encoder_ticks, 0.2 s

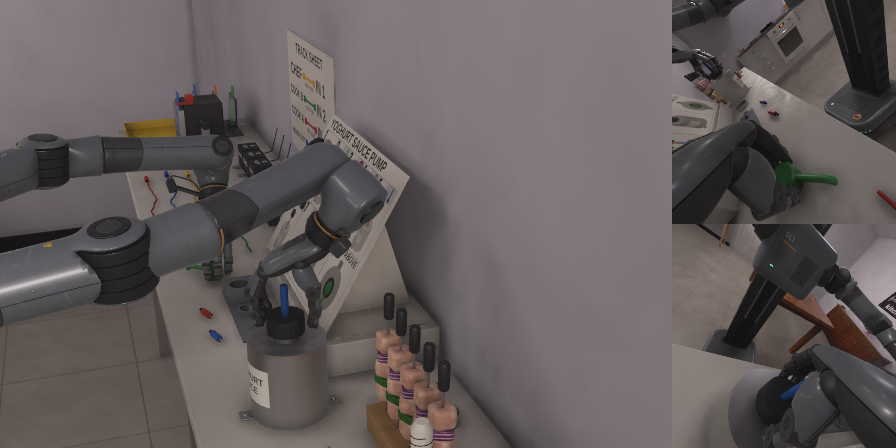R joints 94 20 -67 34 124 -114 -112, 607 -36 978, -1 2 -100, -90 43 2, 63, tips 17 7 124, 27 86 125, 6 87 125, -16 86 121. L joints 57 73 -59 54 127 -92 -104, 542 488 841, 0 0 -100, 8 100 0, 26, tips 17 -24 123, 25 -67 125, 6 -66 125, -14 -59 121. Torso joints 574. Camera 417 -1247 1600, 20 91 -36, 97 -23 -3
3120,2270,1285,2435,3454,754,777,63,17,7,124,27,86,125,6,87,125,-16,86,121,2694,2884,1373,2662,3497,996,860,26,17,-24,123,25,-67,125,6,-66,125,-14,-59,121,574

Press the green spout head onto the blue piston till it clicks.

3125,2263,1281,2430,3444,747,771,63,17,7,124,27,86,125,6,87,125,-16,86,121,2693,2884,1373,2664,3498,997,861,12,25,-66,105,23,-39,114,6,-52,119,-13,-60,121,574
